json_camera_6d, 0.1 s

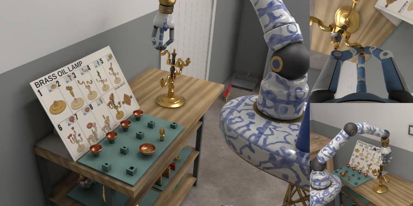R 26 -245 1351, -12 84 53, -87 -34 35, 10, tips 0 -12 147, 12 8 146, -11 7 147. Base. Camera 712, 1 -87 -49
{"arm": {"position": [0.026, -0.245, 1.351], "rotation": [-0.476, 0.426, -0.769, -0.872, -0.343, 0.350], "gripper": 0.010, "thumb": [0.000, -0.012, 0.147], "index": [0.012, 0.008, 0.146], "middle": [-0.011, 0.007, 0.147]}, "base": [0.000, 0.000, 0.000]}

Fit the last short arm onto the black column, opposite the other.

{"arm": {"position": [0.026, -0.240, 1.354], "rotation": [-0.470, 0.426, -0.773, -0.875, -0.341, 0.344], "gripper": 0.000, "thumb": [0.000, 0.001, 0.140], "index": [-0.008, -0.003, 0.133], "middle": [0.009, -0.003, 0.133]}, "base": [0.000, 0.000, 0.000]}
